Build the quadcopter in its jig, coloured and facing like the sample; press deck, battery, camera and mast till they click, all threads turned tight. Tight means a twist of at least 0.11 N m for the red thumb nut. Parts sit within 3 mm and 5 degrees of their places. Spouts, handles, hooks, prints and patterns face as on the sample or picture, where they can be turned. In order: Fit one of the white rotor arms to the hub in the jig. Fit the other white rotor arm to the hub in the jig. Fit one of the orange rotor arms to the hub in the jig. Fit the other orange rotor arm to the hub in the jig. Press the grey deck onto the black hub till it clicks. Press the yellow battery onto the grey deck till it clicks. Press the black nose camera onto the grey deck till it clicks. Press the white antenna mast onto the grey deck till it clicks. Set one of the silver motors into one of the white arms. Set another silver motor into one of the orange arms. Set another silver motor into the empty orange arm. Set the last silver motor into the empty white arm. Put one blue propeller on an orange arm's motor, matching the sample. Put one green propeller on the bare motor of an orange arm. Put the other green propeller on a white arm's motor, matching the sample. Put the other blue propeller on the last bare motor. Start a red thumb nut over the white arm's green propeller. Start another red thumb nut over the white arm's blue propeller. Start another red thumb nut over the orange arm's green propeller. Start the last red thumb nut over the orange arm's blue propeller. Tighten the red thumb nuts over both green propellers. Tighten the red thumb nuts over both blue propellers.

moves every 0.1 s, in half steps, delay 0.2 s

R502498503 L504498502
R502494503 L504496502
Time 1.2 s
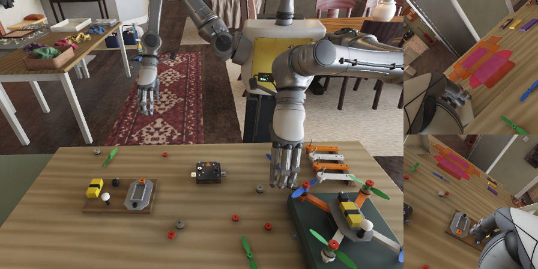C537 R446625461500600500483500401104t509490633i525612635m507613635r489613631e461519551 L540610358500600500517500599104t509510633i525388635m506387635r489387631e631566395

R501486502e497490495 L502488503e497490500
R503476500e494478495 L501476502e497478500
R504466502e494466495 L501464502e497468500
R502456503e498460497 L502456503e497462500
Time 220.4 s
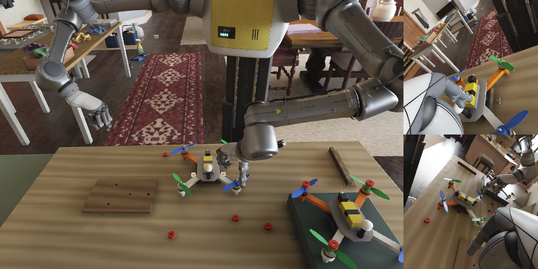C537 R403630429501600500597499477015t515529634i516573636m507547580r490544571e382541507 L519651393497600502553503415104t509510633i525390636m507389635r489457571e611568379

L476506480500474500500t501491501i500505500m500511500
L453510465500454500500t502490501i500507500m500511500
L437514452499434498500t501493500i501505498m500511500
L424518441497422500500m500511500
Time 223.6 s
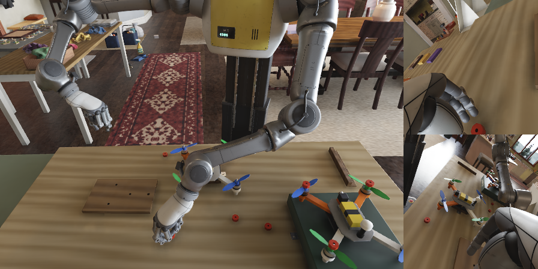C537 R403630429501600500597499477015t515529634i516573636m507547580r490544571e382541507 L469678355500600500575500567035t514475634i526424635m506424635r489457571e567608406

hold
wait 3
Lt501497500i500504500m500504500
Lt501496500i500505500m500505500
Lt501496500i500505500m500505500
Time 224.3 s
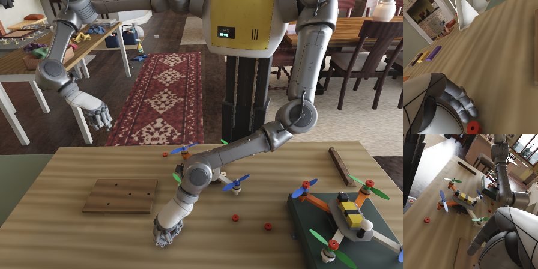C537 R403630429501600500597499477015t515529634i516573636m507547580r490544571e382541507 L469680355500600500574500567033t514474634i526425635m506425635r489457571e567608407

Lt501496500i500505500m500505500
Lt501497500i500505500m500505500
Lt501497500i500505500m500505500
Lt501497500i500505500m500505500
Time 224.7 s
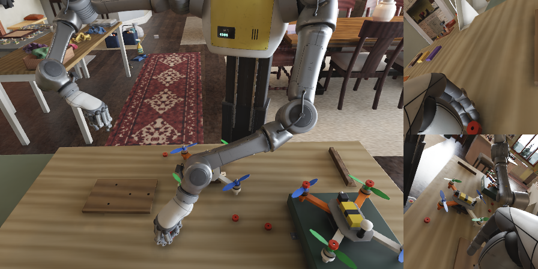C537 R403630429501600500597499476015t515529634i516573636m507547580r490544571e382541507 L469680355500600500574500567021t515469634i526432636m506432635r489457571e567608407

Lt501496500i500505500m500505500
Lt500501500i500506500m500501500
Lt500499499i500501499m500501499
Lt501490497i499504498m500505497r500500499
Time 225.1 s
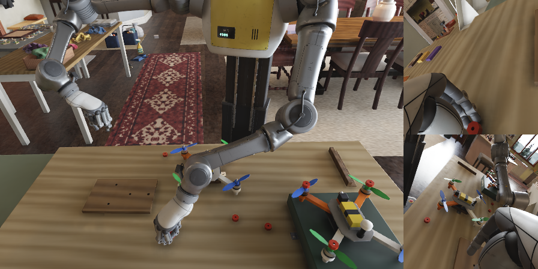C537 R403630429501600500597499476015t515529634i516573636m507547580r490544571e382541507 L469680355500600500574500567016t515469634i526437636m506436636r489457571e567608407

Lt502481494i498506497m500508496r500500497
Lt502484496m500507497
Lt501486497r500500497
L504484502t501486497r500500497
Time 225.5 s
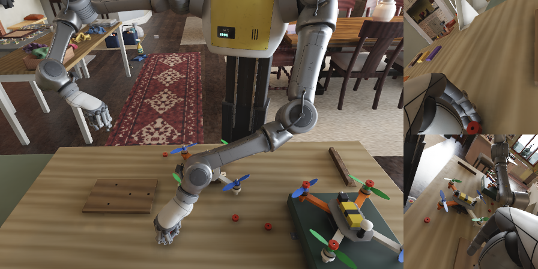C537 R403630429501600500597499476015t515529634i516573636m507547580r490544571e382541507 L469680355500600500574500567014t516466633i525437635m507436635r489457569e567608407

L504460502t501486496r500500497
L504434512t501486496r500500497e521488478
L506416530t501485495m500508497r500499497e530488477
L511418558500502500500t501483494i499508497r500499497
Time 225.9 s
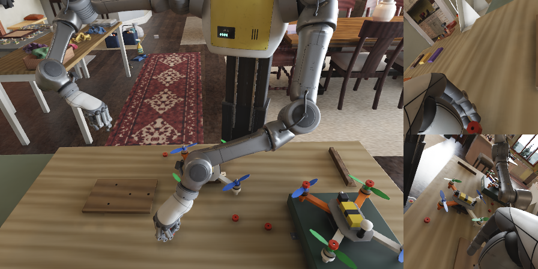C537 R403630429501600500597499476015t515529634i516573636m507547580r490544571e382541507 L469672356500600500574500567014t516466634i525437635m507436635r489457565e570607404

L514432586500504500500t501481494i498510497m499510496r500499497
L516446603500504500500t501480493i498510496r500499498
L517458608502504499500t501481493m499511495
L517472611502504499500t501481493r500498499e517522525
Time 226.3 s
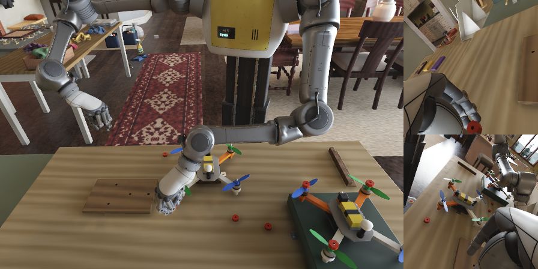C537 R403630429501600500597499476015t515529634i516573636m507547580r490544571e382541507 L471657372499600499576501566013t516466634i526437635m506437635r489455561e579610405

L515486609502506499500t501481494e514522527
L514506586t501481494e508522529
L508530550t501481494
L504532524t501480494m500510496
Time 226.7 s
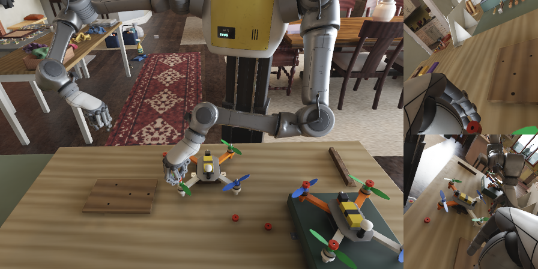C537 R403630429501600500597499477015t515529634i516573636m507547580r490544571e382542507 L474654393499600499577501563013t516466634i526438635m506437635r489453560e583615411

L503514508t501480494
Lt501480494
Lt501480493m500510495
Lt501480493
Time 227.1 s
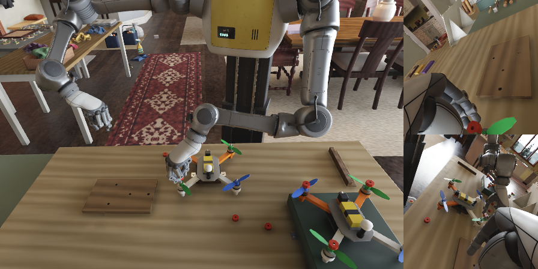C537 R403630429501600500597499477015t515529634i516573636m507547580r490544571e382542507 L475659396500600500578500563013t516466634i526438635m506437635r489453560e583617414

Lt501480493
L504502502t501480493
L503508500497502500500t501480493
L504514499t501480493
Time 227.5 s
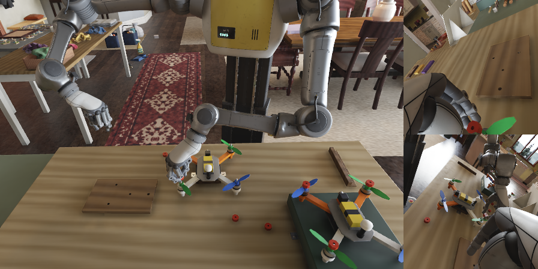C537 R403630429501600500597499477015t515529634i516573636m507547580r490544571e382542507 L475659396500600500578500563013t516466634i526438635m507437635r489453560e583617414

L503514500497500500500t501480493
L503512500t501480493
L503506500t501480493i498509497
Lt501480493
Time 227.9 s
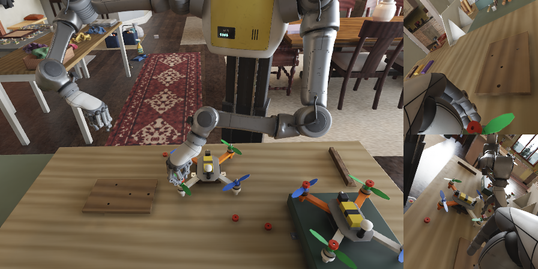C537 R403630429501600500597499476015t515529634i516573636m507547580r490544571e382542507 L475662396501600498578501563013t516466634i526437635m507437635r489453560e583618415

Lt501480493
Lt501481494i498510497
Lt501481494
Lt501481494
L501498502500512500500t501481493
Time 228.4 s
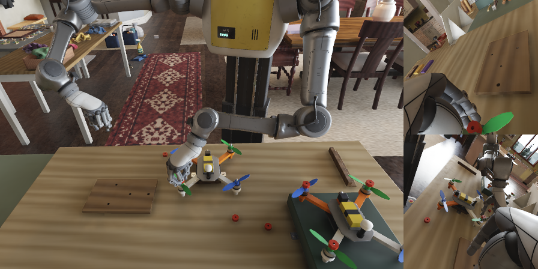C537 R403630429501600500597499476015t515529634i516573636m507547580r490544571e382542507 L475662396501600498578501563013t516466634i526437635m507437635r489453560e583618415

L501498502500530500500t501480493
L503498500500554500500t501480493
L504498502501576502500t501481493e522428409
L504498502503592500500t501481493
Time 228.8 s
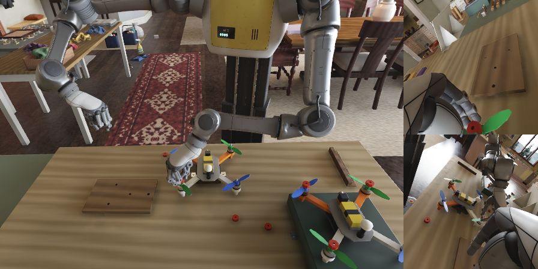C537 R403630429501600500597499476015t515529634i516573636m507547580r490544571e382542507 L475662396501600497590501544013t516466634i526437636m507437635r489453560e586613409

L504498502502602499500t500481494
L503498500503598500500t500481494
L504498499503588500500t500481494
L505498497502582499500t501480493e420390449
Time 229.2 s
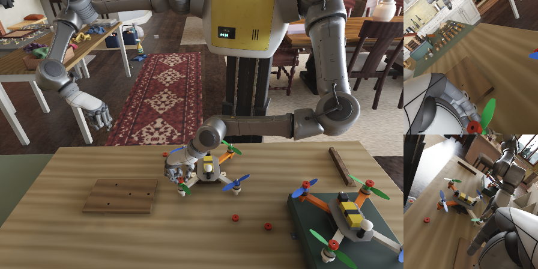C537 R403630429500600500597500476015t515529634i516573636m507547580r490544571e382542507 L475663396499600498597500475013t516466634i526438635m507437635r489453560e583588386

L503498498500582497500t501480493
L504496502502584499500t501480493
L502496503502590499500t500480494
L502498503503600498500t500480494
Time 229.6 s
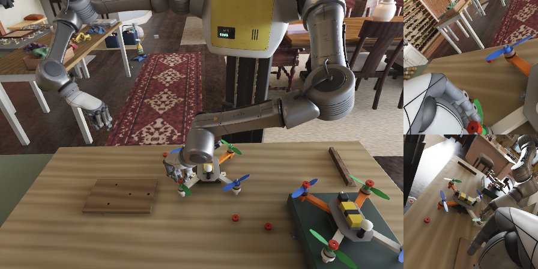C537 R403630430501600500597499476015t515529634i516573636m507547580r490544571e382541507 L475663396498600498565499424013t516466634i526438635m507437635r489453560e568573379

L501498504503606498500t500480493
L501496504502608499500t500480493e373494555
L501498504499606498500t500480493
L502498503498606497500t500481493
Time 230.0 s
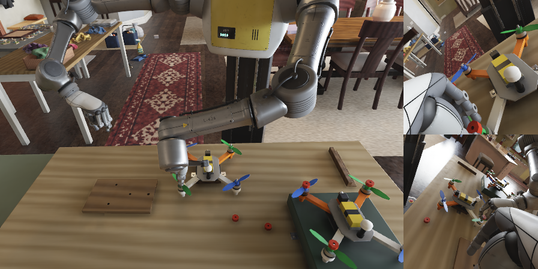C537 R403630429500600500597500477015t515529634i516573636m507547580r490544571e382541507 L475663396498600501494501400013t516466634i526437636m507437635r489453560e547574388

L502496503498606497500t500481494
L504496502499606498500t500481494e416490564
L504496502499596498500t500481494
L503496500496578498500t500480493
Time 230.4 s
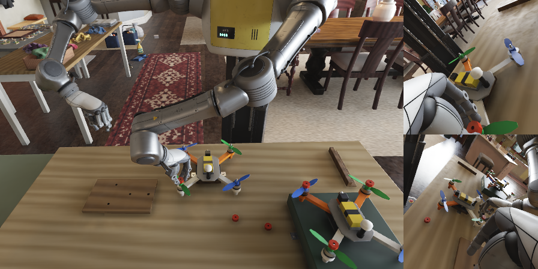C537 R403630429501600500597499477015t515529634i516573636m507547580r490544571e382541507 L475663396499600502426500433013t516466634i526438636m507437635r489453560e528572400

L504498502497550500500t500481493
L504498502499522498500t500481494
Lt500481493
Lt500481493
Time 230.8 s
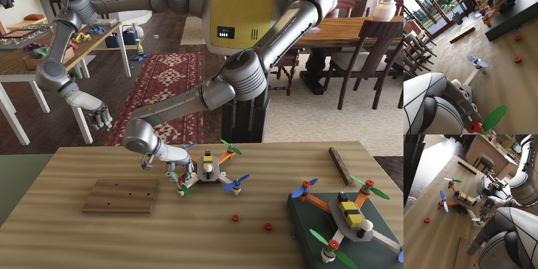C537 R403630429501600500597499477015t515529634i516573636m507547580r490544571e382541507 L475663396500600502405501467013t516466634i526437636m507437635r489453560e524572403

Lt500481494
Lt500481494
L504496502t500481494
L505496504t500481494
Lt500481494
Lt500481493
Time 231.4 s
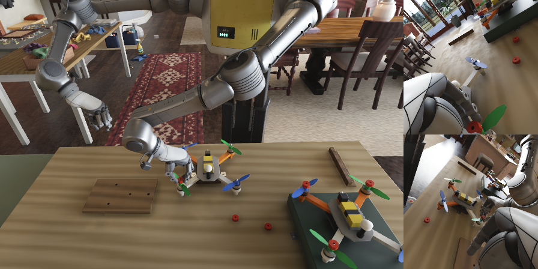C537 R403630429501600500597499476015t515529634i516573636m507547580r490544571e382541507 L475662396501600501405501467013t516466634i526438636m507437635r489453560e524572403

Lt500481493
Lt500481494
Lt500485496i499507497m499508497
Lt500495499i500502499m500503499
Lt500500499i500499500m500499500
Lt500501500
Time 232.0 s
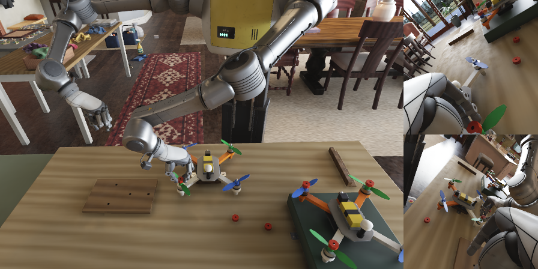C537 R403630429501600500597499476015t515529634i516573636m507547580r490544571e382541507 L475662396501600501406501467013t516466634i526438635m507437635r489453560e524572403

Li499499500m500499500
Lt500501500i500499500m500499500
Lt500502500i500497500m500497500
Lt499506500i500491500m500491500r500501503
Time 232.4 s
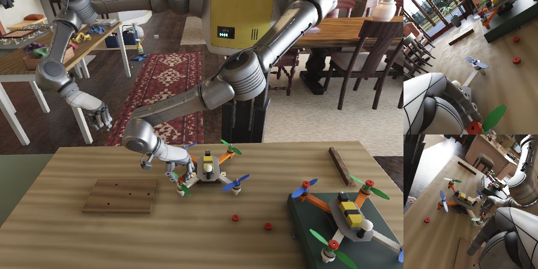C537 R403630429501600500597499476015t515529634i516573636m507547580r490544571e382541507 L475662396501600501406501467017t515468634i526436636m507435635r489453560e524572403

L506492501t499508500i499486499m500487499r500501505
L506472501t499505500i500491500m500492500r500501506
L510454498500496500500m500497500r500501506
L538450481500480500500t500499500r500501505e541464447
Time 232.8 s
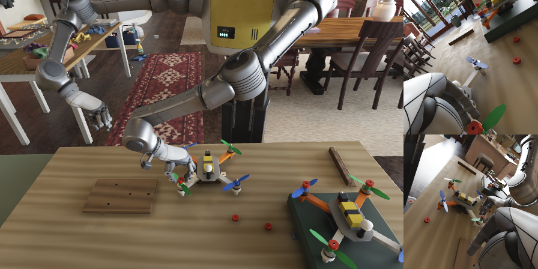C537 R403630429501600500597499476015t515529634i516573636m507547580r490544571e382541507 L475661396501600501406501467034t514475634i525425635m507424635r489454564e525570401

L571458462500462500500i500501500r500502504e573464427
L594476449500448500500
L603496442500442500500
L605506441501440502500r500500501
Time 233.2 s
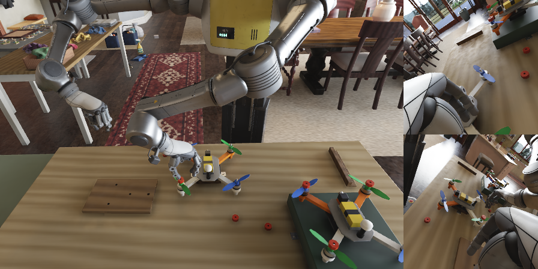C537 R403630429501600500597499476015t515529634i516573636m507547580r490544571e382541507 L485652390500600500413500450035t514475634i526424636m507423635r489456570e541563386

L605508444501440502500e614502457
L605512444500440500500e609502467
L597522447502444499500e595510482
L576550459502456499500e560530499
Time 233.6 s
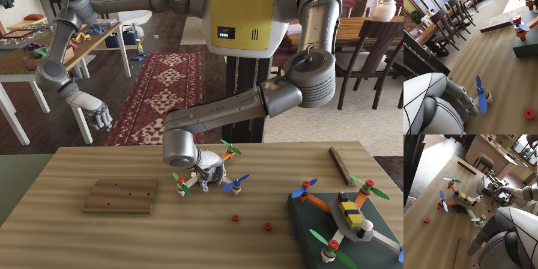C537 R403630429501600500597499476015t515529634i516573636m507547580r490544571e382541508 L507654377499600500444499417035t514475634i526424635m507423635r489457571e567563376

L549576473500472500500e522546514
L524576488499486498500e491550521
L508558497e475538520
L502532503
